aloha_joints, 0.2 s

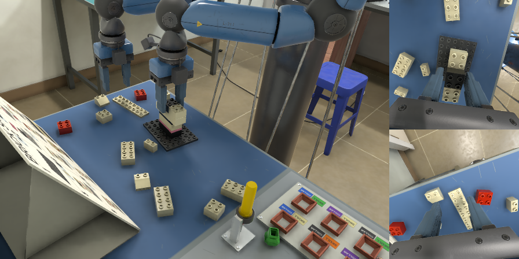R joints 16 -13 99 0 -86 -97, 339 -290 61, 0 0 -100, -99 17 0, 52. L joints -51 3 88 0 -91 131, 318 -75 92, 0 0 -100, -99 17 0, 42. Torso joints 820. Base. Camera 785 457 539, -58 -55 -59, -72 69 7
[-0.885, 0.055, 1.540, 0.000, -1.596, 2.287, 0.44, 0.283, -0.228, 1.733, 0.004, -1.504, -1.687, 0.55, 0.820, 0.000, 0.000, 0.000]

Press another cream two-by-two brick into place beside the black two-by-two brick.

[-0.885, 0.056, 1.545, 0.000, -1.601, 2.287, 0.44, 0.280, -0.227, 1.734, 0.004, -1.506, -1.683, 0.55, 0.820, 0.000, 0.000, 0.000]
